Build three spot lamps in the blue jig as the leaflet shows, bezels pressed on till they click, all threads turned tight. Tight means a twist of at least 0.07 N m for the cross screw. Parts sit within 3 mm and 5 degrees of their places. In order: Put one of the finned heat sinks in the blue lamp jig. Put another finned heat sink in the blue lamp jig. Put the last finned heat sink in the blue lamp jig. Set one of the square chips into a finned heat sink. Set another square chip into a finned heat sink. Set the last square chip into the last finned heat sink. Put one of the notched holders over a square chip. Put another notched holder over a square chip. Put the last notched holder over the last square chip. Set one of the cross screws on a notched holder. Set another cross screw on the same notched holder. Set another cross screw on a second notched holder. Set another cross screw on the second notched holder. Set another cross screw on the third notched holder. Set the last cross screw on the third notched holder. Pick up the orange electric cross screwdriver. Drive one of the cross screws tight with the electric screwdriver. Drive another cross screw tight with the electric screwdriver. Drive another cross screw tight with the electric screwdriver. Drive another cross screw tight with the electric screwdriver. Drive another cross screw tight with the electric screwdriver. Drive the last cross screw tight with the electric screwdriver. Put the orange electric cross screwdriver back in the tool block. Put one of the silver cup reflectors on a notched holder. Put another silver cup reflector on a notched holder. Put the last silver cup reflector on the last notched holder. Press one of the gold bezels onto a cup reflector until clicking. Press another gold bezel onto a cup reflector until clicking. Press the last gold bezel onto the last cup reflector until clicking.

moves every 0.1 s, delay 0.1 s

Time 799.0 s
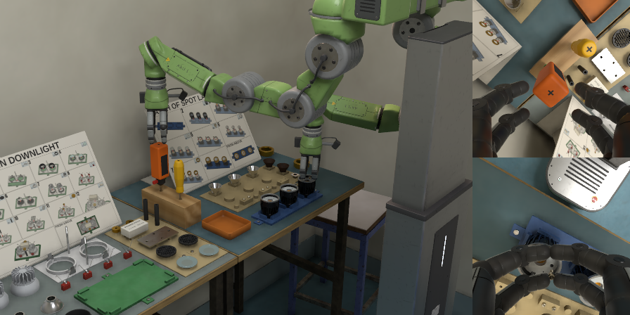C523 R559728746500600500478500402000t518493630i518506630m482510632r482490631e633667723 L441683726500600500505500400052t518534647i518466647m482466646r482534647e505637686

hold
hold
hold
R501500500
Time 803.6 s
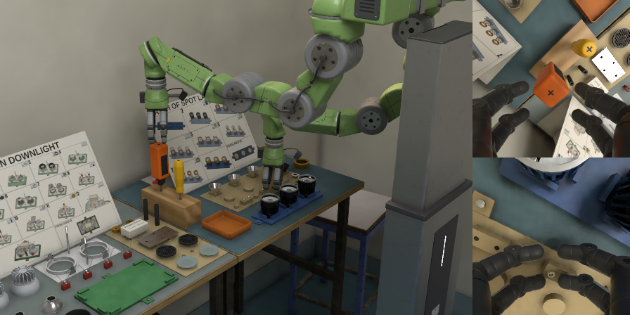C523 R531743758500600500478500402013t518486631i518514631m482514631r482486631e604671733 L441683726500600500505500400052t518534647i518466647m482466646r482534647e505637686

hold
R501500500
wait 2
Rt500503500i500497500m500497500r500503500
Rt500505500i500495500m500495500r500505500
Rt500505500i500495500m500495500r500505500
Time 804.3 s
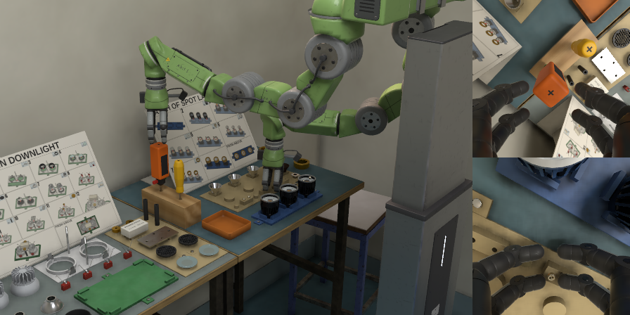C523 R531744758500600500478500402012t518486631i518514631m482514631r482486631e603671733 L441683726500600500505500400052t518534647i518466647m482466646r482534647e505637686

Rt500504500i500495500m500495500r500505500
Rt500504500i500495500m500495500r500505500
Ri500495500m500500499r500500499
Rt500504500i500496500m500500499r500500499
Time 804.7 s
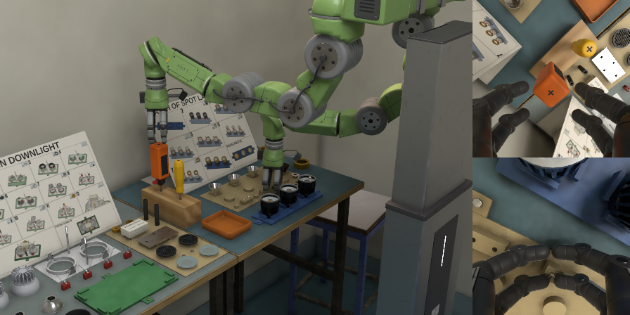C523 R530743758500600500478500402000t518492631i518508631m482510632r482490632e603671733 L441683726500600500505500400052t518534647i518466647m482466646r482534647e505637686

R501498500t500500498i500498498m500496497r500504497
R501494500t500500498i500498497m500495498r500505498
R501491500t500501498i500497497m500494498r500506498
R502488499
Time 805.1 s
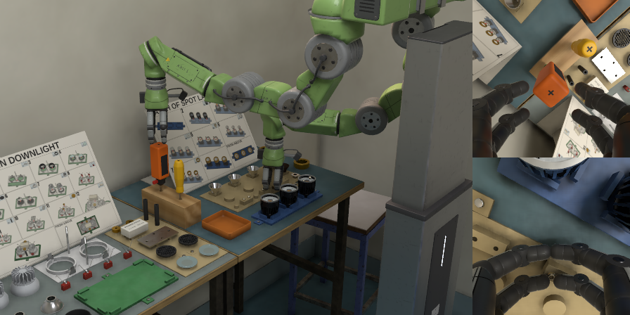C523 R531742758500600500478500402000t518493630i518506630m482510631r482490631e604671733 L441683726500600500505500400052t518534647i518466647m482466646r482534647e505637686

R503480497
R506473493
R515473484i500497499
R523476475
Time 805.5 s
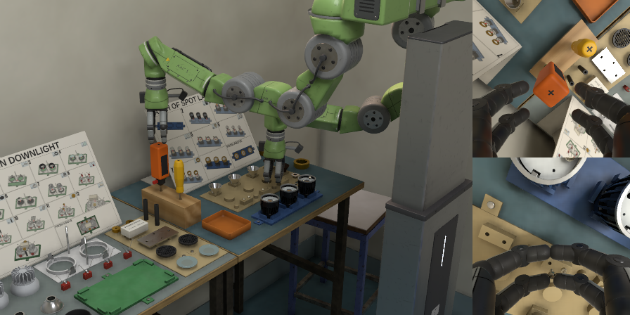C523 R532734756499600500478500402000t518493630i518506630m482510631r482490631e606669732 L441683726500600500505500400052t518534647i518466647m482466646r482534647e505637686

R530483468500500499500
R533490464
R529497468
R522502475
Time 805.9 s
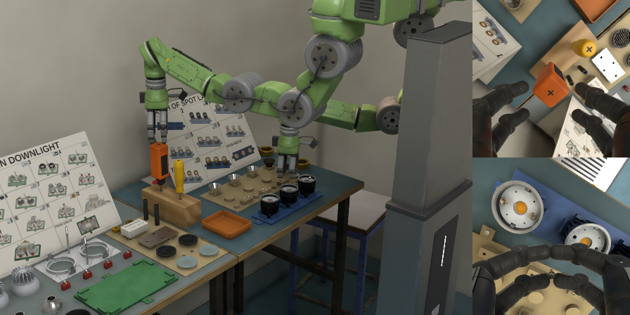C523 R543726743499600501478500402000t518493630i518506630m482509631r482490631e619668726 L441683726500600500505500400052t518534647i518466647m482466646r482534647e505637686

R513505485
R506505494
hold
R501501500
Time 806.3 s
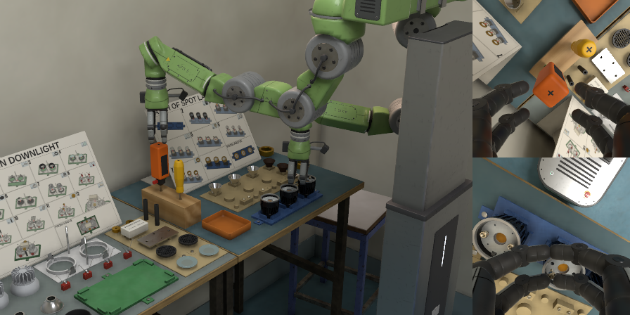C523 R549728736500600500478500402000t518493630i518506630m482509631r482490631e625669725 L441683726500600500505500400052t518534647i518466647m482466646r482534647e505637686

hold
hold
R502500499
hold
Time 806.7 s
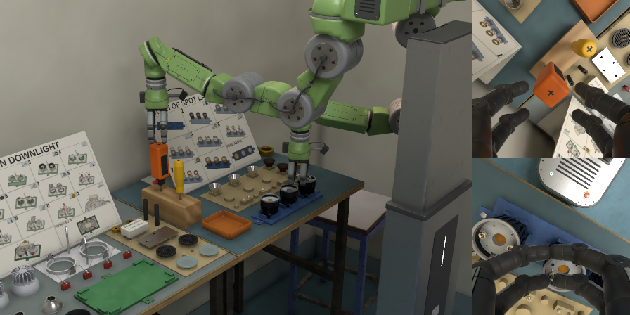C523 R549728736500600500478500402000t518493630i518506630m482509631r482490631e625669725 L441683726500600500505500400052t518534647i518466647m482466646r482534647e505637686

hold
hold
R501501500t500501499
R501503500i500498498
R501505499i500498498
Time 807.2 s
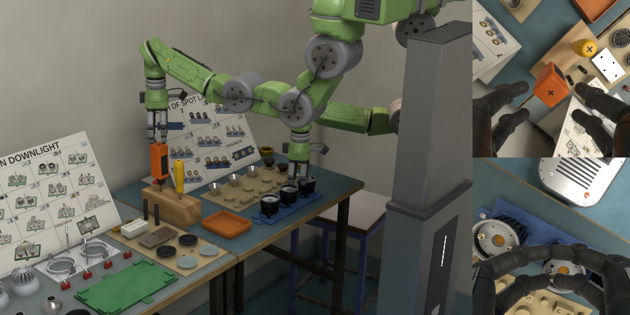C523 R549729736500600500478500402000t518493630i518506630m482509631r482490631e625669725 L441683726500600500505500400052t518534647i518466647m482466646r482534647e505637686

R501505499i500498499
R501504500
R501502500
R501501500
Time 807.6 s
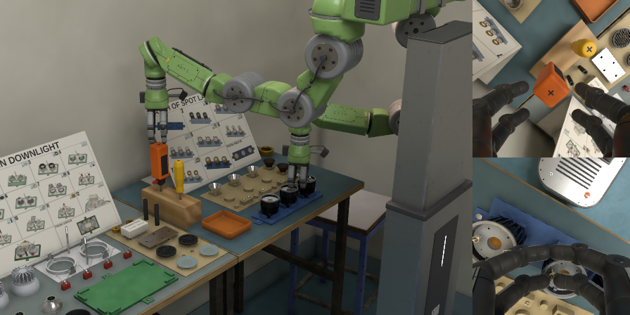C523 R549731735500600500478500402000t518493630i518506630m482509631r482490631e625670725 L441683726500600500505500400052t518534647i518466647m482466646r482534647e505637686

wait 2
Rt500502500i500497499
hold
Rt500499500i500500499m500497498r500503498
Rt500496500i500505500m500502499r500499499
Rt500493500i500508500m500505499r500495499
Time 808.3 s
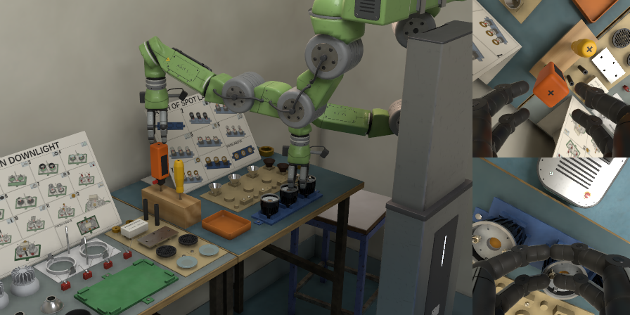C523 R549731736500600500478500402000t518492630i518506630m482510631r482490631e625670725 L441683726500600500505500400052t518534647i518466647m482466646r482534647e505637686

hold
Ri500505501
hold
hold
R501499500i500501500
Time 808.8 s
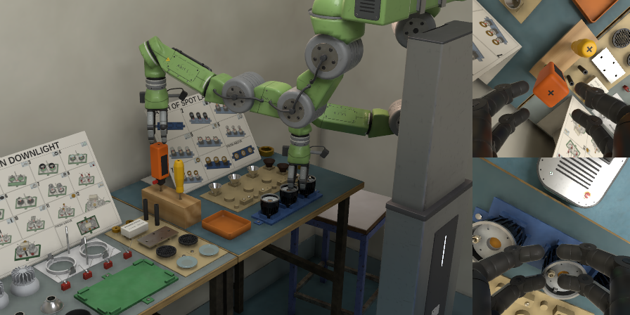C523 R549731736500600500478500402012t518486630i518514631m482514631r482486630e625670725 L441683726500600500505500400052t518534647i518466647m482466646r482534647e505637686

R500495500
R497492503
R486492511
R473494521
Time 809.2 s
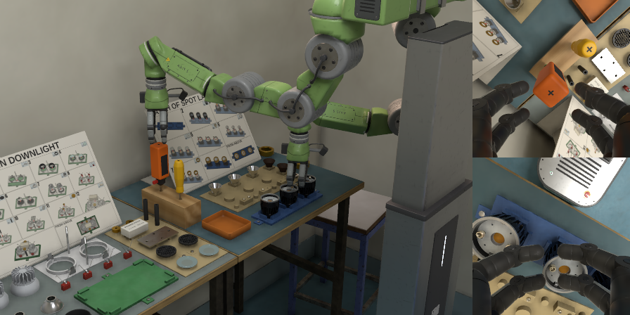C523 R547729737500600500478500402013t518486630i518514631m482514631r482486630e625669725 L442683726500600500505500400052t518534647i518466647m482466646r482534647e505637686

R462499528
R458506531
R466516527
R477523519
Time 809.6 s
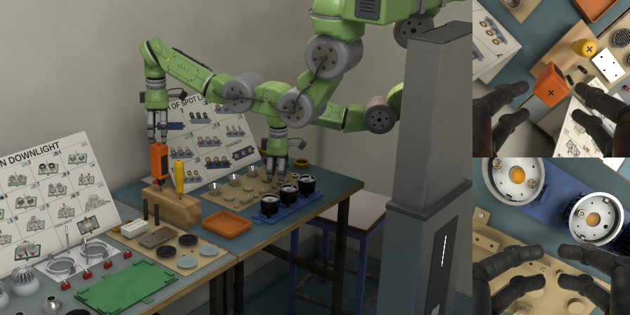C523 R531730749501600500478500402013t518486630i518515631m482514631r482486630e608669729 L441683726500600500505500400052t518534647i518466647m482466646r482534647e505637686

R489521509
R498513502
R502506499
R502502499
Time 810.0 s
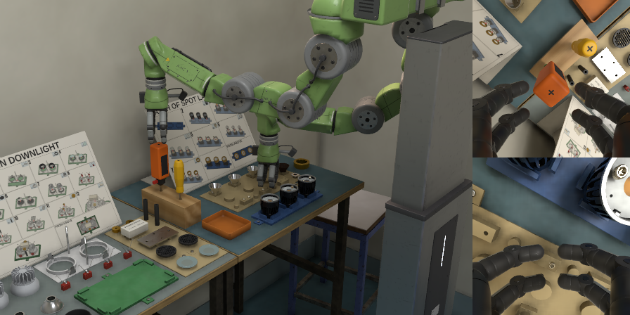C523 R527738753501600500478500402013t518486630i518515631m482514631r482486630e600670732 L441683726500600500505500400052t518534647i518466647m482466646r482534647e506637685

hold
R501500500
hold
R501502500
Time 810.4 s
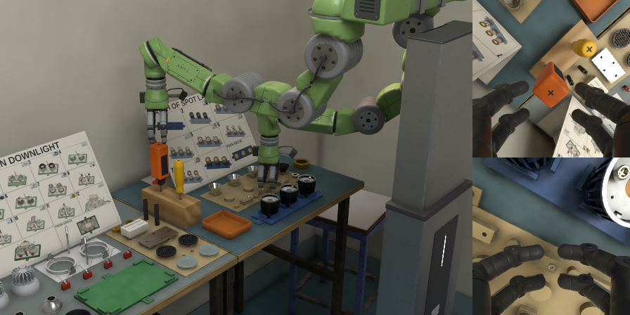C523 R527739753500600500478500402013t518486630i518515631m482514631r482486630e601670732 L441683726500600500505500400052t518534647i518466647m482466646r482534647e505637686

R501505500
R502508500
R502510500
R501508500
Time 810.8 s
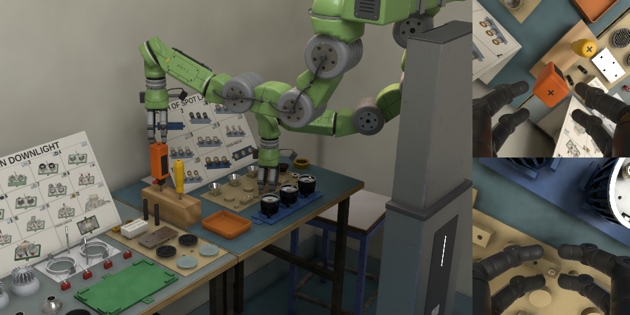C523 R527741753500600500478500402013t518486630i518515631m482514631r482486630e601671732 L441683726500600500505500400052t518534647i518466647m482466646r482534647e505637686

R500505500
hold
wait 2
Rt500505500i500495500m500495500r500505500
hold
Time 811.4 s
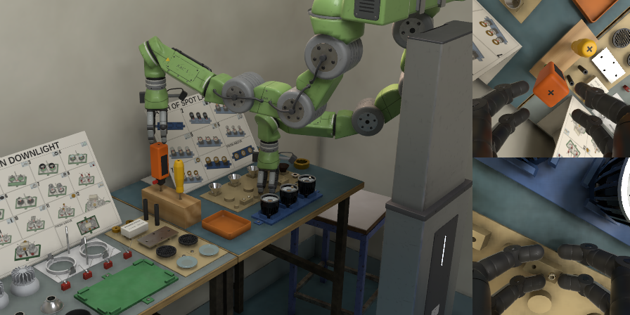C523 R526743753500600500478500402013t518486630i518515631m482514631r482486630e600671732 L441683726500600500505500400052t518534647i518466647m482466646r482534647e505637686

Ri500495500m500495500r500505500
Rt500504500i500495500m500495500r500505500
Ri500495500m500495500r500505500
Rt500503500i500495500m500500499r500500499
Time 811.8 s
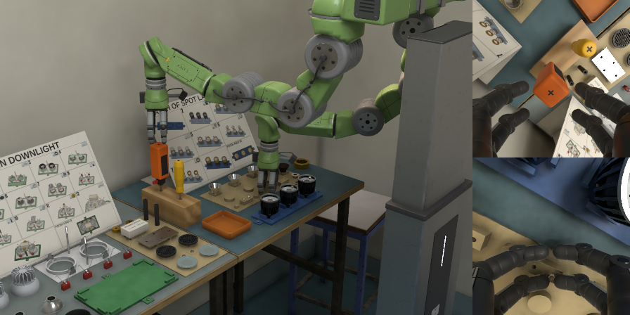C523 R526743753500600500478500402003t518491630i518509631m482510631r482490631e600671732 L441683726500600500505500400052t518534647i518466647m482466646r482534647e505637686

R502499499t500504500m500500499r500500499
R502497500t500501499i500497498m500495497r500504497
R501493500m500495498r500505498
R501490500
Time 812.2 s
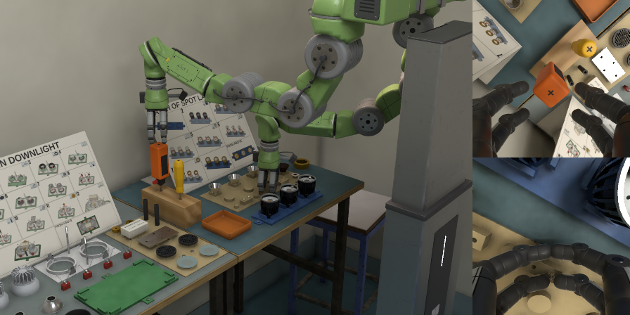C523 R527743753500600500478500402000t518494631i518506632m482510631r482490631e601671732 L441683726500600500505500400052t518534647i518466647m482466646r482534647e505637686

R502484498i500498498
R504476495
R510473488
R517474477
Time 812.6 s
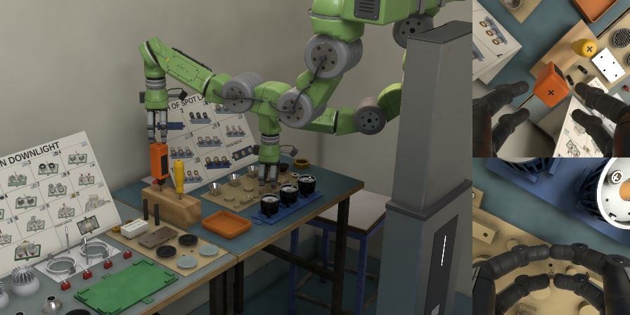C523 R527736752500600500478500402000t518493630i518506630m482510631r482490631e602670731 L441683726500600500505500400052t518534647i518466647m482466646r482534647e505637686

R524479467
R529486461
R529494462
R525499468
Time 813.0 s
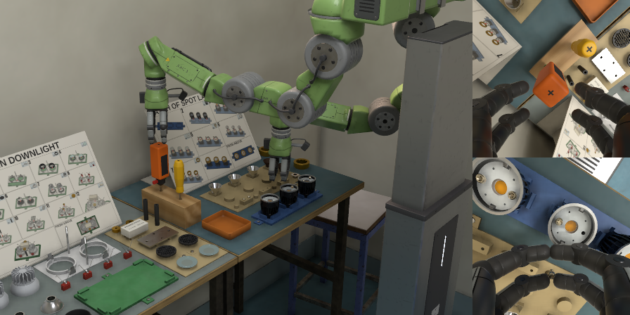C523 R536727739499600500478500402000t518493630i518506630m482510631r482490631e613669727 L441683726500600500505500400052t518534647i518466647m482466646r482534647e505637686

R517503478
R508506489
R503505496
hold
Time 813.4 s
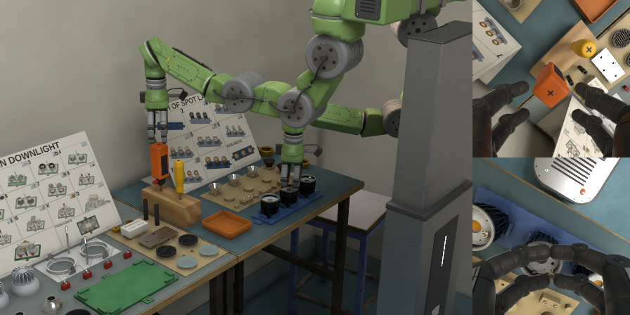C523 R543728729500600501478501402000t518493630i518506630m482510631r482490631e620670725 L442683726500600500505500400052t518534647i518466647m482466646r482534647e505637686

R501500500
hold
hold
hold
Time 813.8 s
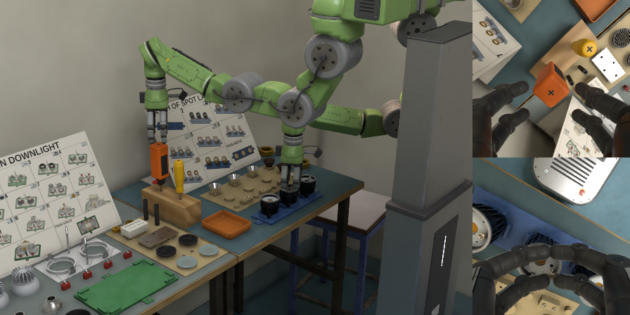C523 R543728729500600500478500402000t518493630i518506630m482510631r482490631e620670725 L441683726500600500505500400052t518534647i518466647m482466646r482534647e505637686

hold
R501501500
R501503500
R501505500
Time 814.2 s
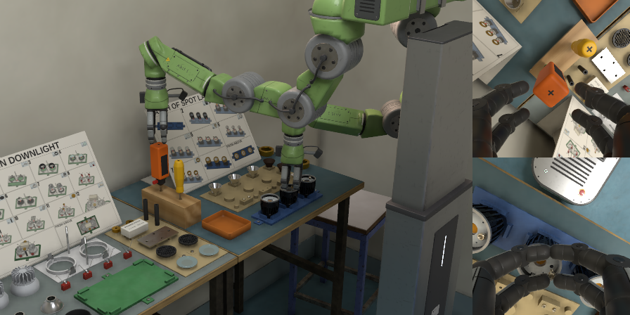C523 R543729729500600500478500402000t518493630i518506630m482510631r482490631e620671725 L441683726500600500505500400052t518534647i518466647m482466646r482534647e505637686

R501505500
R501504500
R501503499
hold
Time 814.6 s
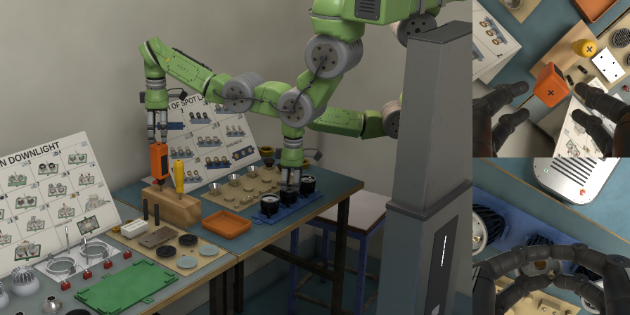C523 R543731729500600500478500402000t518493630i518506630m482510631r482490631e620671725 L441683726500600500505500400052t518534647i518466647m482466646r482534647e505637686

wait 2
Rt500500499i500499499m500496498r500504498
Rt500497500i500503500m500500499r500500499
Rt500494500i500507500m500504499r500497499
Rt500494501i500508501m500505500r500495500
Rm500505500r500495500
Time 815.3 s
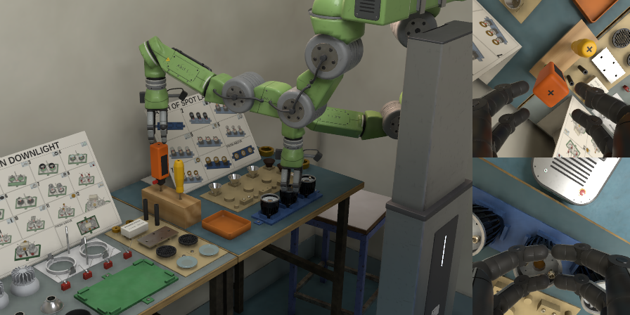C523 R543731729500600500478500402005t518489630i518510630m482511630r482489630e620671725 L441683726500600500505500400052t518534647i518466647m482466646r482534647e505637686

Rr500497500
Rm500501500
Ri500501500
R501498500
R501495500
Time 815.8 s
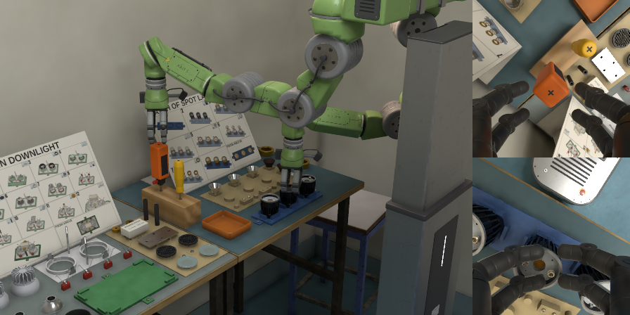C523 R543731729500600500478500402013t518486631i518514631m482515631r482486630e620671725 L441683726500600500505500400052t518534647i518466647m482466646r482534647e505637686

R495492503
R484491506
R472494510
R461498514
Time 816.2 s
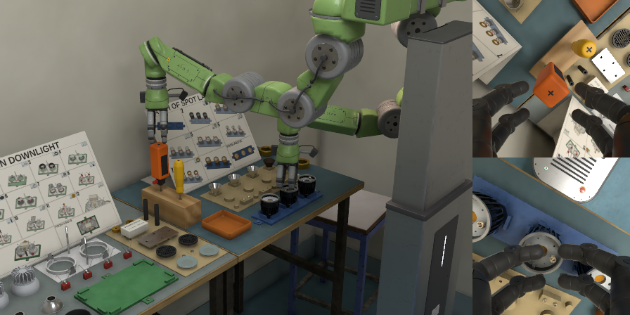C523 R538728731500600500478500402013t518486631i518515631m482515631r482485630e617670726 L442683726500600500505500400052t518534647i518466647m482466646r482534647e505637686

R456503516
R457508516
R465514513
R478520508
